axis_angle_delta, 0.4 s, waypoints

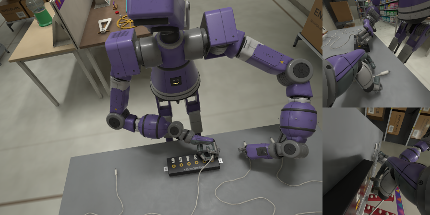R 362 109 57, 87 24 -43, -25 97 4, 1, tips 18 34 106, 19 56 108, 6 45 64, -10 43 56. L 319 288 26, -45 2 -89, 4 100 0, 16, tips 17 -25 106, 17 -69 107, 6 -43 74, -10 -40 66. Base. Camera 736 -30 941, -64 -6 -77, 9 98 -15

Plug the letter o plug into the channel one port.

right position: 0.0 -0.1 -0.4; rotation: -0.65 0.75 -0.12 0.5; gripper: 0.0; thumb: 0.2 1.5 -0.8; index: 0.3 -1.4 -0.9; middle: 0.0 0.0 0.0; ring: 0.0 0.0 0.1
left position: 0.0 0.0 0.0; gripper: 1.5; thumb: -0.1 0.1 0.0; index: 0.0 0.0 0.0; middle: 0.0 0.0 0.0; ring: 0.0 0.0 0.0
base: 0.0 0.0 0.0
